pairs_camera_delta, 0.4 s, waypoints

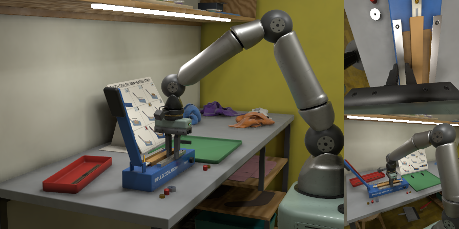R 2 131 1500, -1 99 17, -91 -8 41, 15. Camera 452, 1 -99 -17

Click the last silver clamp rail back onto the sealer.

position x=+0 y=-1 z=+0 rotation rx=+0.0 ry=+0.1 rz=-0.2 grip=-15
